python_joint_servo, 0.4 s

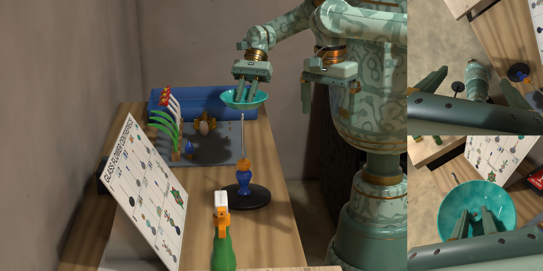R joints 45 52 -54 136 68 -78 -130, 413 -111 257, 50 50 -71, 71 -70 1, 25. L joints 117 67 -103 110 -118 118 -152, 409 345 361, -1 0 -100, 42 -91 0, 110. Torso joints 423. Base. Camera 1118 1500 847, -31 -88 -37, -94 35 -4
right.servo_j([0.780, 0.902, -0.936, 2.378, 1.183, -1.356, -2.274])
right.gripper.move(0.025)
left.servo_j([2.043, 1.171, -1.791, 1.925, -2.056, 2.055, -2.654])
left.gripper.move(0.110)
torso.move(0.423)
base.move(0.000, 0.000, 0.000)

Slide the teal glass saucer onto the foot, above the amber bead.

right.servo_j([0.835, 0.824, -0.975, 2.399, 1.218, -1.419, -2.252])
right.gripper.move(0.015)
left.servo_j([2.043, 1.172, -1.791, 1.928, -2.055, 2.055, -2.653])
